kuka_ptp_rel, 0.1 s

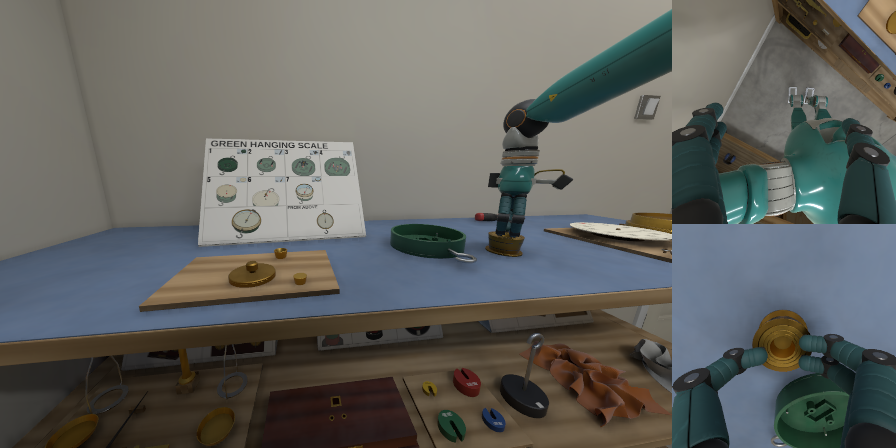R joints 105 125 -111 92 -72 67 58, 297 -655 41, 0 -1 -100, -26 97 -1, 30, tips 0 -25 129, 12 23 131, -12 22 131. L joints 153 84 -74 112 -40 114 -16, 302 217 398, 0 0 -100, 0 -100 0, 126, tips 0 75 145, 12 -74 147, -12 -74 147. Torso joints 412. Base. Head -40 13. Camera 171 -60 174, 75 -63 -22, -64 -77 0

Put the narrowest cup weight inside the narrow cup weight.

R: PTP_REL {A1 0.01, A2 0.39, A3 1.10, A4 0.14, A5 -0.14, A6 1.12, A7 0.13}
R: GRIP(30.1)
